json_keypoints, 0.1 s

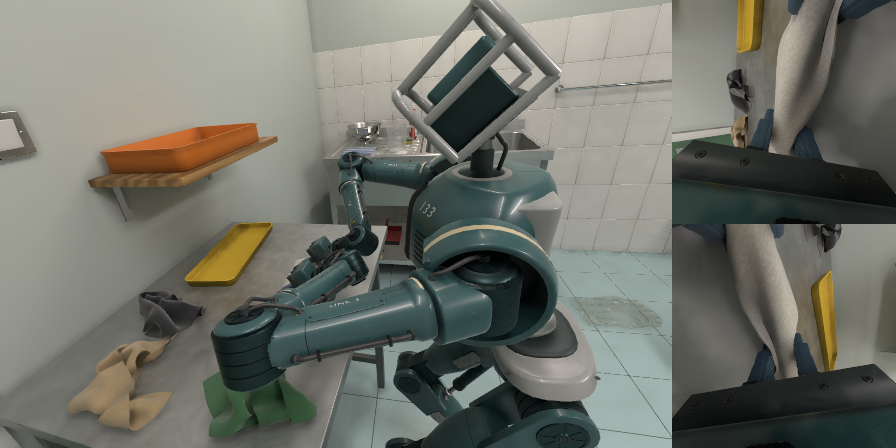R 448 -49 855, 85 -1 -53, 53 -1 85, 26. L 451 70 856, 85 -1 -53, -53 1 -85, 27. Base. Camera 121 606 1330, 28 -86 -42, -96 -26 -10
{"right": {"points": [346.3, -48.0, 918.9, 436.0, -49.1, 836.0, 460.1, -49.5, 874.7]}, "left": {"points": [348.6, 70.5, 919.4, 438.1, 69.6, 836.1, 463.1, 69.4, 876.4]}, "base": [0.0, 0.0, 0.000]}

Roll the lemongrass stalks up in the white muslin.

{"right": {"points": [343.2, -48.4, 914.9, 438.8, -49.1, 839.4, 458.6, -49.7, 876.0]}, "left": {"points": [346.1, 70.6, 916.5, 440.8, 69.5, 839.7, 461.8, 69.4, 877.8]}, "base": [0.0, 0.1, 0.000]}
